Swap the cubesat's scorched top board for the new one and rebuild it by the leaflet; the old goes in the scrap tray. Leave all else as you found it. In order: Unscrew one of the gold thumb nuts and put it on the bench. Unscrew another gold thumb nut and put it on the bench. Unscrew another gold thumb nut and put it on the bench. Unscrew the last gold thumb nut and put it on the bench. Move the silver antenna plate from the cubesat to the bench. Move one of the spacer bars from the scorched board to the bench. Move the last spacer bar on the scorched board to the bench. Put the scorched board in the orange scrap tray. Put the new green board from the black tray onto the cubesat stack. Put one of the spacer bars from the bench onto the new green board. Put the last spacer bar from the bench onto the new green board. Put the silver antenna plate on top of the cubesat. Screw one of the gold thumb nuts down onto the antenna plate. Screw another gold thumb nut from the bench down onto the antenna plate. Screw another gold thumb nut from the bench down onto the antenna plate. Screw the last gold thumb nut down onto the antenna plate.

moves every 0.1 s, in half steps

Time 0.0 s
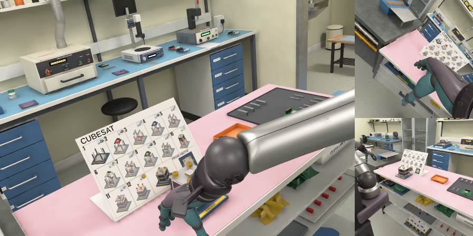C524 R489625383500600500423500564096t515488623i521606624m504606625r487607622l472604602e597548367

R503498500
R503494500
R503484500e499488498
R503468500e499470498
R503450500e499454498
R503438500e500446500
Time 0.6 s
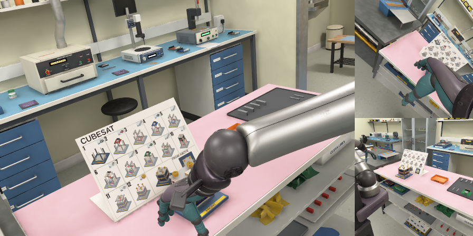C524 R489620383500600500423500564096t515488623i521606624m504606625r487607622l472604602e598544367

R503432500e501444502
R503436500e500446500
R503440500e500448500
R503446500e499450498
R503446500e499450498
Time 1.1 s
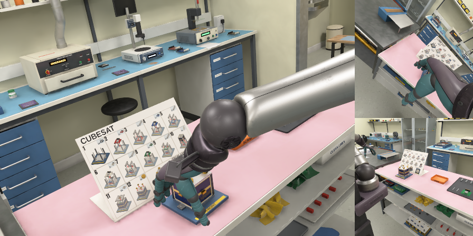C524 R488607383500600500423500564096t515488623i521606624m504606625r487607622l472604602e598532368

R503450500e499450498
R504448502e499450498
R504448502e499450498
R503450500e498450497
R504460499e496454495
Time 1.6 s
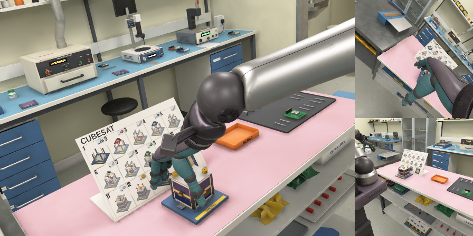C524 R489596383500600500423500564096t515488623i521606624m504606625r487607622l472604602e598520367

R504476499
hold
R503496500
hold
hold
B502500499
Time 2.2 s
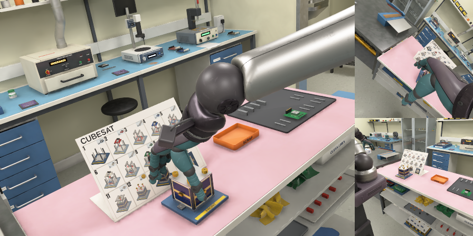C524 R489593383500600500423500564096t515488623i521606624m504606625r487607622l472604602e598517367

B511500493
B526500485
B541499476
B551498470
B556498466
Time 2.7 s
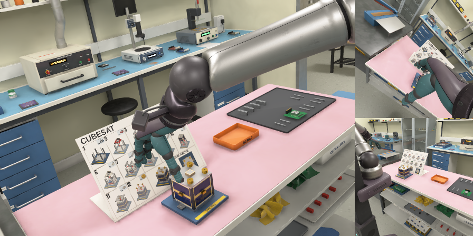C524 R476593404500600500427500568096t515488623i521606624m504606625r487607622l472604602e584517381

B557498466
B553498469
B544499474
B531499481
B516499490
